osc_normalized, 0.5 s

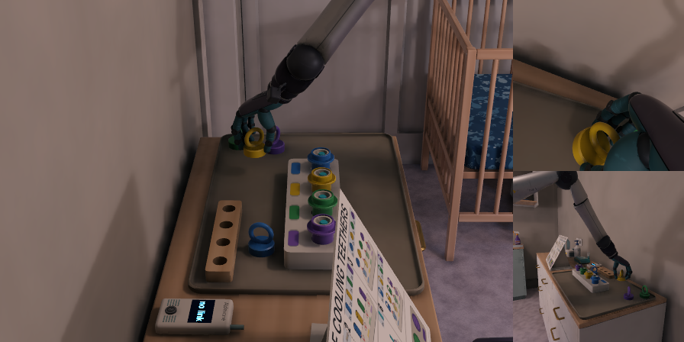R 697 -125 77, 1 -1 -100, 91 -41 1, 42, tips 15 18 124, 22 76 126, 4 75 126, -12 68 122, -28 70 109. Base. Camera 665 1368 839, 2 -87 -48, -100 0 -4

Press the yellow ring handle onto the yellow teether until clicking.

[-0.352, 0.377, 0.176, 0.005, -0.004, 0.587, 0.43, 0.012, 0.073, -0.042, -0.003, -0.036, -0.012, 0.001, -0.018, -0.005, 0.000, 0.000, 0.000, 0.000, 0.000, 0.000, 0.000, 0.000, 0.000]
